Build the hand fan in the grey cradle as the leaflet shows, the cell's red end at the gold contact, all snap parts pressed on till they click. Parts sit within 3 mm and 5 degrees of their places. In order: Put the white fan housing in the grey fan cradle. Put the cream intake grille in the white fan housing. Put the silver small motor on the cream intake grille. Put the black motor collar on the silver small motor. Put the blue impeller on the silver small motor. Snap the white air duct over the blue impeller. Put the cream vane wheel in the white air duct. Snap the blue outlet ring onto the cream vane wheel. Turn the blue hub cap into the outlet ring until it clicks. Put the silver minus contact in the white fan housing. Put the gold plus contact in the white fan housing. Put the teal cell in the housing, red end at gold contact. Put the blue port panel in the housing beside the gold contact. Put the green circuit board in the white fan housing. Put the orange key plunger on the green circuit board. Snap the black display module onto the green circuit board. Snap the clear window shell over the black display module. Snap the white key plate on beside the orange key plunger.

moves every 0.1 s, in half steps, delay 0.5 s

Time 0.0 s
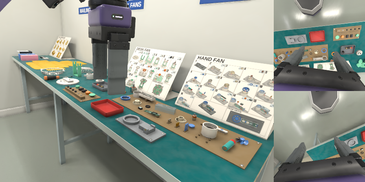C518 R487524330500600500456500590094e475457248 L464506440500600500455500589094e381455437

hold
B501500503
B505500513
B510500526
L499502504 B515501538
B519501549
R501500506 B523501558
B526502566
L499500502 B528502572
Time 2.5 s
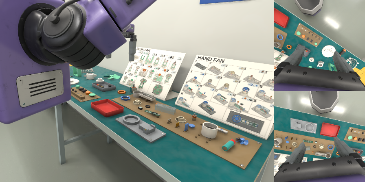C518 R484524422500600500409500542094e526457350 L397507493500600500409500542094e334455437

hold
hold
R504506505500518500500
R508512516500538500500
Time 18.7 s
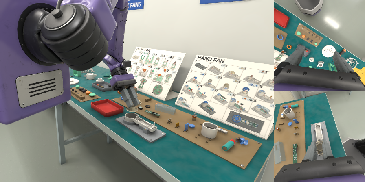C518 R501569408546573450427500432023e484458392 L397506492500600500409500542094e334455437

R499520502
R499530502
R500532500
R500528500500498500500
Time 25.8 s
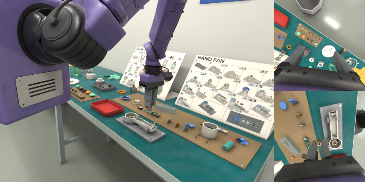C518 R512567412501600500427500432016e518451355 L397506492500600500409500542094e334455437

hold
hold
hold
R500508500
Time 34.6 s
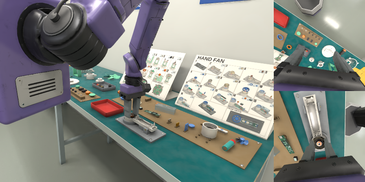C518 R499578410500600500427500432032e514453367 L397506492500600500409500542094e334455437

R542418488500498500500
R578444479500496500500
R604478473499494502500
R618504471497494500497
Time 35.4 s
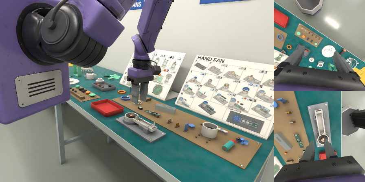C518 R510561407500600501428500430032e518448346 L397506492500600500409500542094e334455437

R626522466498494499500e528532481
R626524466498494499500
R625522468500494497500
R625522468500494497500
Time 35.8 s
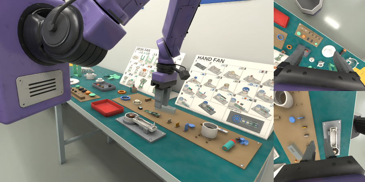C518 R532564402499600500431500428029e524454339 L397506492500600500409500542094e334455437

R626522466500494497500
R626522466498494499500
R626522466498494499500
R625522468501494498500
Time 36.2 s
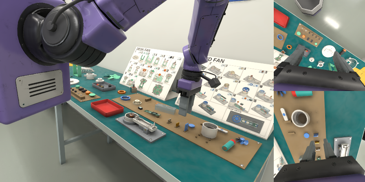C518 R554568396499600500434499425029e530461335 L397506492500600500409500542094e334455437

R621522467
R612522469500496497500
R586524475500496497500
R558524484
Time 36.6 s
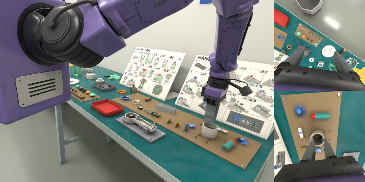C518 R576572391499600500437499422029e536470334 L397506492500600500409500542094e334455437

R530516492
hold
hold
R501500498
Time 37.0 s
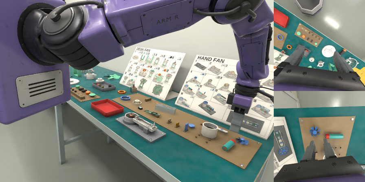C518 R596576386499600500439499421029e540481337 L397506492500600500409500542094e334455437

hold
hold
R500506500500508500500
R500512500500518500500
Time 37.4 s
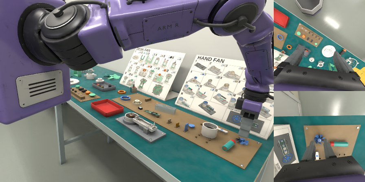C518 R600577385500600500440500420029e541484339 L397506492500600500409500542094e334455437

R500520500500526500500
R500524500500526500500
R500524500500518500500
R500518500
R500510500
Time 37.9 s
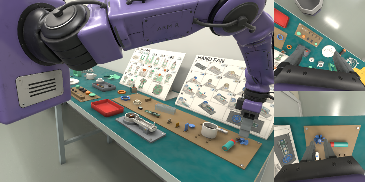C518 R600578384500600500437500422029e541484339 L397506492500600500409500542094e334455437

R500504500
hold
hold
R500500500500500500477
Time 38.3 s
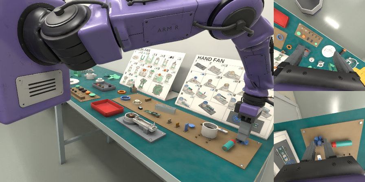C518 R600583384500600500427500431029e542486340 L397506492500600500409500542094e334455437

hold
hold
hold
R500498500
R500484500
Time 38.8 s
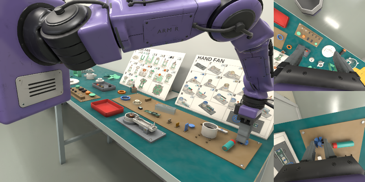C518 R600583385500600500427500432030e542486340 L397506492500600500409500542094e334455437

R496466499e494474498
R477444506e486452485
R449432513
R416444522
R388468527
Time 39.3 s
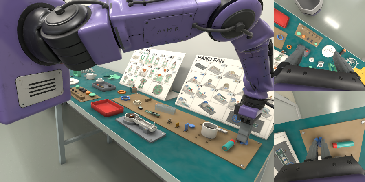C518 R600583385500600500427500432015e542486340 L397506492500600500409500542094e334455437

R374486529
R371492531
R371492531
R368492532e470452511
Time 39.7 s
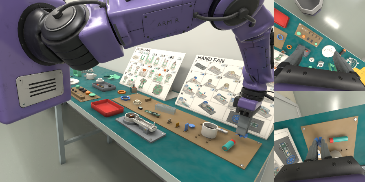C518 R595573386501600501427501432015e539476336 L398506492500600500409500542094e334455437

R368494532e470454518
R368494532
R369492533
R369492533
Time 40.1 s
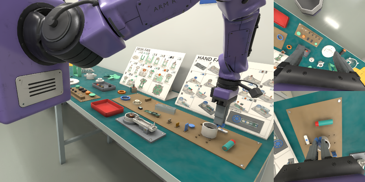C518 R570570392501600500427501432015e534466334 L397506492500600500409500542094e334455437

R369494533
R368494532
R369494533
R369494533e465474554
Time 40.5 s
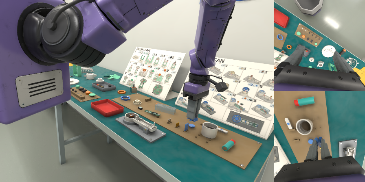C518 R550569397501600500427501432015e528458337 L397506492500600500409500542094e334455437

R373496531
R380500528
R406510522
R438520515
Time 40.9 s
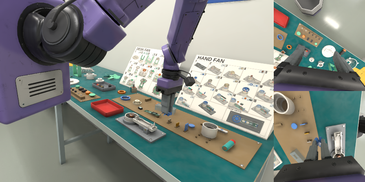C518 R527568403501600500427501432015e523453344 L397506492500600500409500542094e334455437

R468518507
hold
hold
hold
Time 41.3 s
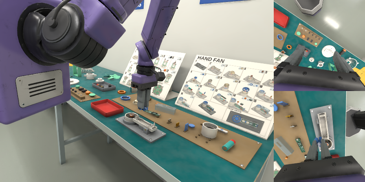C518 R505567408501600500427501432015e516449355 L397506492500600500409500542094e334455437

hold
R500506500
R500514500
R500522500
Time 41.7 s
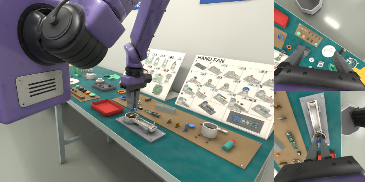C518 R499570410500600500427500432015e516450359 L397506492500600500409500542094e334455437

R500524500
R500520500
R500514500
hold
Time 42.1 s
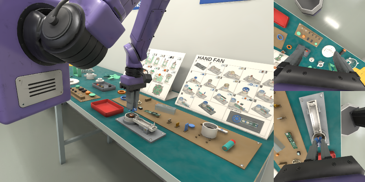C518 R499570409500600500427500432015e516450359 L397506492500600500409500542094e334455437

hold
hold
R500502500500500500510
R500502500500500500508
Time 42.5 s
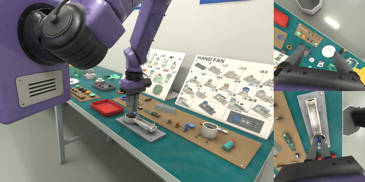C518 R499574410500600500427500432015e516452363 L397506492500600500409500542094e334455437

hold
hold
R502494501
R502480501
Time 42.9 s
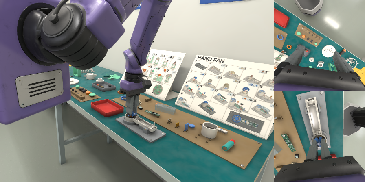C518 R499575410500600500427500432017e516452363 L397506492500600500409500542094e334455437

R517468497
R542462488500498500500
R574470481500496500500
R599484477500494500500
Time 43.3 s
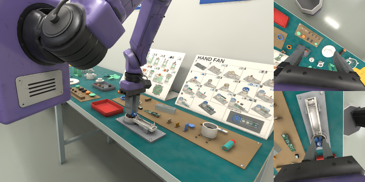C518 R499575410500600500427500432023e516452363 L397506492500600500409500542094e334455437

R613496474498492499540e532516444
R619502474498492499540e528520449
R620502472498492499533e527522455
R620502472498492499500e527524458
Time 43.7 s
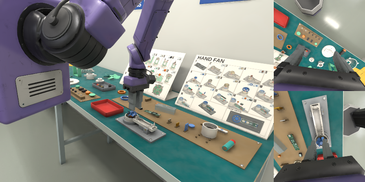C518 R506569408500600500428500431023e518451354 L397506492500600500409500542094e334455437

R620502472500492500500e525526464
R620504472501492498500e525528468
R620502472500492497500
R620502472500492497500
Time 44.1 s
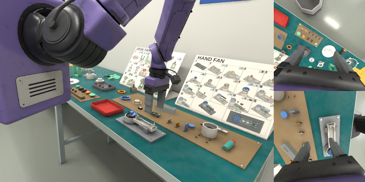C518 R526568403499600500431500427068e524454344 L397506492500600500409500542094e334456437

R617502472498492499500
R614506473498492499500
R597508477
R569512482500496497500
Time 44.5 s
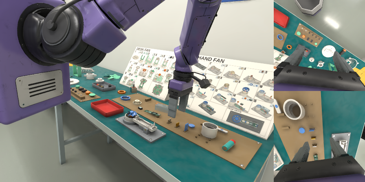C518 R547569399499600500435500424068e529460337 L397506492500600500409500542094e334455437

R541512490
R518508495501498498500
hold
hold
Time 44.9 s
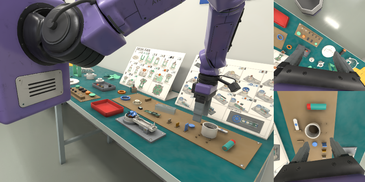C518 R567570394499600500439499421068e534466335 L397506492500600500409500542094e334455437

hold
R500506500500510500500
R502514501500520500500
R500526503500526500500
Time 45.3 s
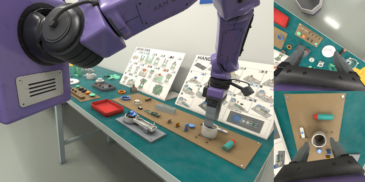C518 R573571393500600500440500420068e535469334 L397506492500600500409500542094e334455437

R500534503500526500500
R500532500500518500500
R501524498
R500514500
hold
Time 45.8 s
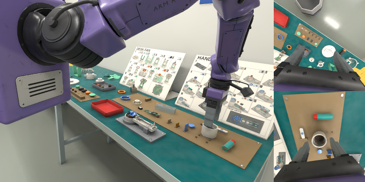C518 R573573393500600500434500425068e536470335 L397506492500600500409500542094e334455437

hold
hold
R498500499500500500474
hold
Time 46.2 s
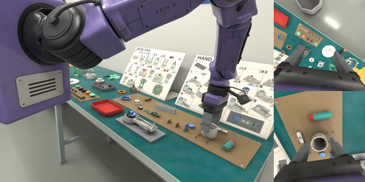C518 R573578393500600500427500432068e537472337 L397506492500600500409500542094e334455437

hold
hold
R500496500
R500484500
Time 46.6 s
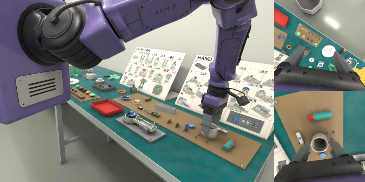C518 R573579393500600500427500432066e537472337 L397506492500600500409500542094e334455437

R496470502
R475452507
R448444512e472450495
R416452519
R393468523
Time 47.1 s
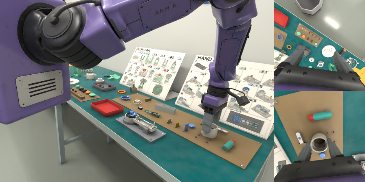C518 R573577393500600500427500432053e537472337 L397506492500600500409500542094e334455437

R382480525
R378484527
R378484527
R377484529
